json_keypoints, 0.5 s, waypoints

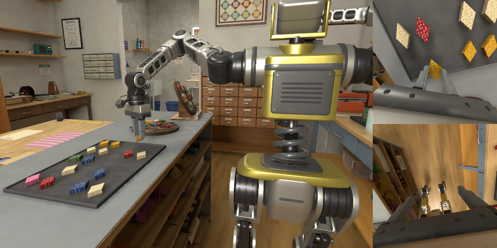R 393 -89 295, 0 0 -100, 0 -100 0, 110. L 31 537 61, 0 0 -100, 47 88 0, 29. Base. Camera -755 106 313, 93 28 -24, 29 -96 -1
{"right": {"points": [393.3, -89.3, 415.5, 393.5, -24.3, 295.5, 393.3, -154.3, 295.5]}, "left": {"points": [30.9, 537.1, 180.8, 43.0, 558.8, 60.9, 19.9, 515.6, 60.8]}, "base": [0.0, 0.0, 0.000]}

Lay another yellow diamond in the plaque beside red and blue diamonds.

{"right": {"points": [393.6, -89.6, 415.3, 393.8, -24.4, 295.4, 393.6, -154.4, 295.3]}, "left": {"points": [220.0, 582.1, 208.7, 236.9, 592.4, 88.7, 203.3, 570.7, 88.8]}, "base": [-0.1, 0.0, 0.000]}
